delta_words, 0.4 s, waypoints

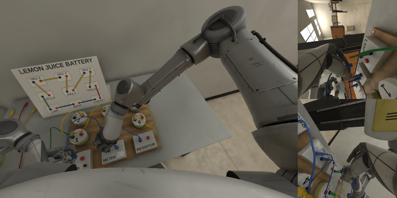R -192 440 121, -73 67 -11, 14 0 -99, 10, tips 17 32 122, 18 70 124, 7 47 80, -11 43 71. L -300 496 71, 79 56 25, -30 0 95, 0, tips 18 -38 122, 19 -60 123, 7 -48 68, -11 -46 61. Base. Camera 618, 0 81 59, 100 0 0

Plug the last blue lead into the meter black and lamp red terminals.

R left 20 up 50 away 14 ccw 1 open 1t499500500i500500500m500500499r500500500 L left 2 down 26 near 2 tipaway 0 open 1t501489495i502512494m500500500r500502502 B500500500
